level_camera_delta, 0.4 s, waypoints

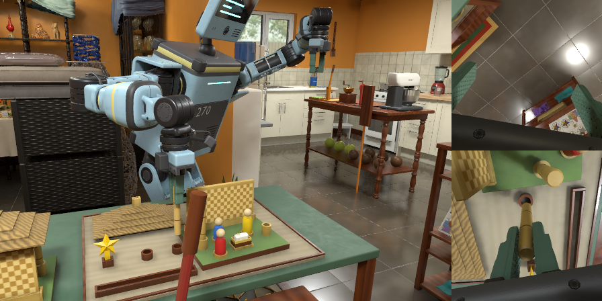R -112 313 765, 1 100 -1, 52 -1 -86, 15. L 378 20 1456, 0 100 0, 52 0 85, 110. Base. Camera 467, 0 25 97, 100 -2 0

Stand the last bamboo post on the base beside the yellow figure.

R525422509500501500485 L500500500 B500500500
